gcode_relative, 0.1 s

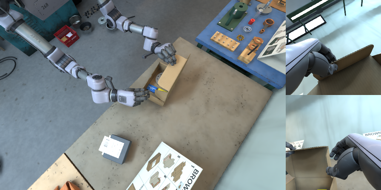R 705 -98 191, 44 78 -45, 82 -14 55, 28, tips 15 25 124, 22 68 125, 5 68 125, -11 40 66, -27 38 60. L 740 93 228, 93 -32 -19, -18 8 -98, 0, tips 16 -47 122, 22 -59 124, 5 -58 124, -12 -43 56, -28 -40 51. Base. Camera 866 -289 802, -24 26 -93, 81 58 -5

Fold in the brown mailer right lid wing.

T1 G91 G1 X-1.4 Y2.7 Z3.1 A-2.0 B-3.3 C-1.1 S27.9
